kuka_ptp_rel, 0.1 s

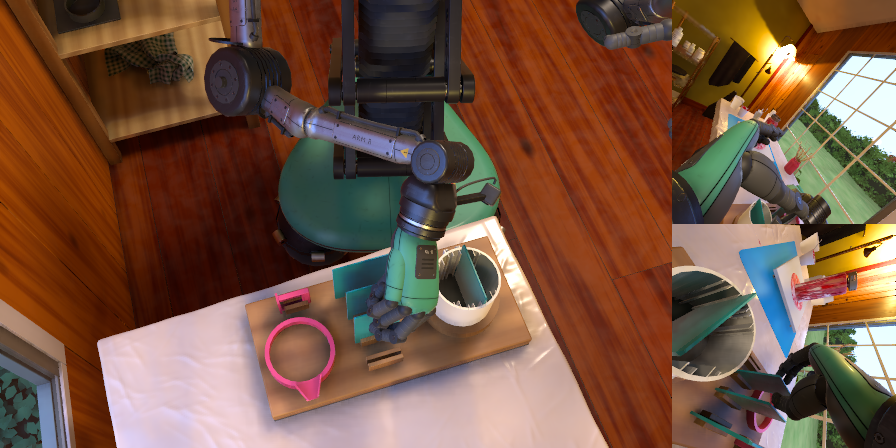R joints 55 7 -52 87 -7 -96 17, 599 -58 868, 14 -57 -81, 97 25 -1, 19, tips 15 30 125, 24 64 126, 7 64 125, -10 41 66, -22 39 59. L joints 11 21 31 142 74 -66 59, 439 217 1142, 35 -93 -13, -93 -33 -17, 96, tips 15 12 123, 21 -106 124, 4 -106 125, -13 -107 122, -28 -104 102. Torso joints 216. Camera 880 -88 1716, -44 -3 -90, 0 100 -3

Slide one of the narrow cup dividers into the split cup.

R: GRIP(11.9)
R: SET_thumb({thumb_x 0.0, thumb_y 2.6, thumb_z 0.0})
R: SET_index({index_x 0.0, index_y -3.0, index_z 0.0})
R: SET_middle({middle_x 0.0, middle_y -3.3, middle_z 0.0})
